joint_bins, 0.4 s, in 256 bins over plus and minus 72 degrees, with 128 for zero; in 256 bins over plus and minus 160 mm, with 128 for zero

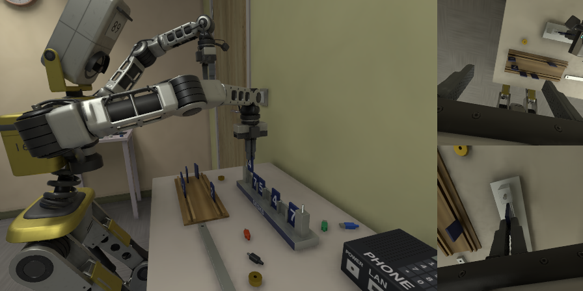R joints 103 -1 -114 43 -64 84 -52, 575 -29 139, 0 0 -100, 100 3 0, 5. L joints 142 19 -126 59 -42 105 -150, 480 180 411, 0 0 -100, 0 -100 0, 110. Torso joints 360. Base. Camera 278 -754 392, 23 94 -26, 97 -25 -4

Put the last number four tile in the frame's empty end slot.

121 128 126 129 125 121 129 0 128 128 128 128 128 128 128 255 128 128 128 128
